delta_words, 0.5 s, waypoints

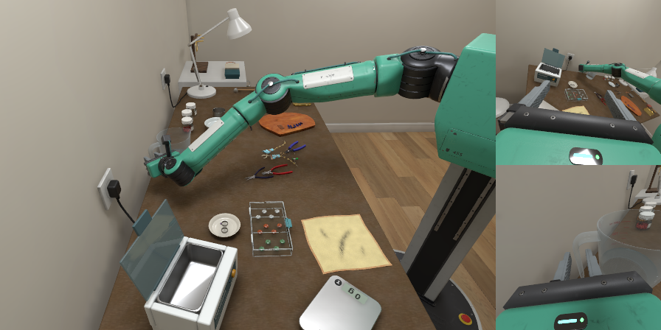R -329 607 874, -64 26 72, 74 -4 67, 29. L 418 293 350, -90 19 40, 35 -22 91, 110. Camera 1498, 1 59 81, 100 -2 0

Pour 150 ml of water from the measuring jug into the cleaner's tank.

R up 1 tipaway 0 close 29 L right 0 tipaway 0
